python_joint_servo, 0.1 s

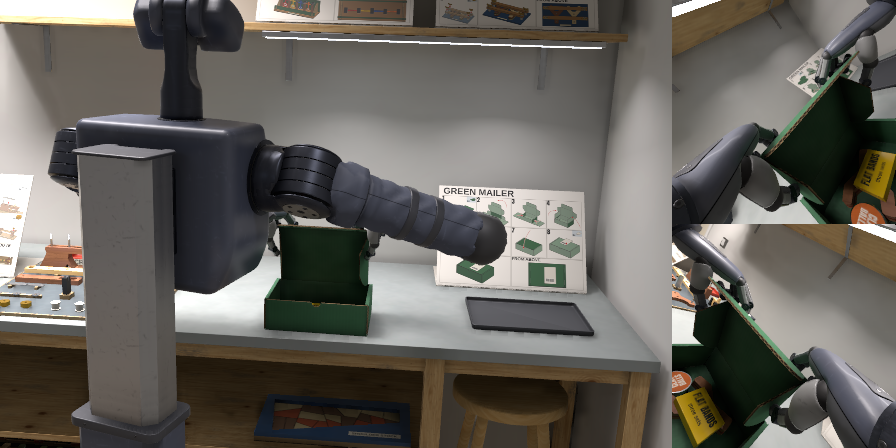R joints 57 55 -68 99 82 -23 -12, 606 -153 1033, 31 33 -89, 62 64 45, 39, tips 15 21 124, 23 76 125, 6 74 125, -10 40 64, -21 39 58. L joints 68 36 -90 118 6 -66 81, 559 34 1033, 43 -13 -89, -86 26 -45, 44, tips 14 -17 124, 24 -77 126, 6 -76 125, -10 -40 66, -21 -39 60. Torso joints 787. Base. Camera -1027 -675 1504, 91 33 -23, 35 -94 3
right.servo_j([0.998, 0.957, -1.195, 1.730, 1.436, -0.410, -0.211])
right.gripper.move(0.039)
right.move_thumb(0.015, 0.021, 0.124)
right.move_index(0.023, 0.076, 0.125)
right.move_middle(0.006, 0.074, 0.125)
right.move_ring(-0.010, 0.040, 0.064)
right.move_little(-0.021, 0.039, 0.058)
left.servo_j([1.194, 0.634, -1.573, 2.053, 0.105, -1.157, 1.419])
left.gripper.move(0.044)
left.move_thumb(0.014, -0.017, 0.124)
left.move_index(0.024, -0.077, 0.126)
left.move_middle(0.006, -0.076, 0.125)
left.move_ring(-0.010, -0.040, 0.066)
left.move_little(-0.021, -0.039, 0.060)
torso.move(0.787)
base.move(0.000, 0.000, 0.000)

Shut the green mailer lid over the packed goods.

right.servo_j([0.950, 0.994, -1.206, 1.758, 1.498, -0.337, -0.300])
right.gripper.move(0.028)
right.move_thumb(0.015, 0.027, 0.123)
right.move_index(0.023, 0.070, 0.125)
right.move_middle(0.006, 0.071, 0.124)
right.move_ring(-0.010, 0.040, 0.061)
right.move_little(-0.020, 0.039, 0.056)
left.servo_j([1.155, 0.640, -1.609, 2.081, 0.002, -1.158, 1.468])
left.gripper.move(0.030)
left.move_thumb(0.016, -0.027, 0.123)
left.move_index(0.023, -0.071, 0.125)
left.move_middle(0.006, -0.071, 0.124)
left.move_ring(-0.010, -0.040, 0.063)
left.move_little(-0.020, -0.039, 0.057)
torso.move(0.786)
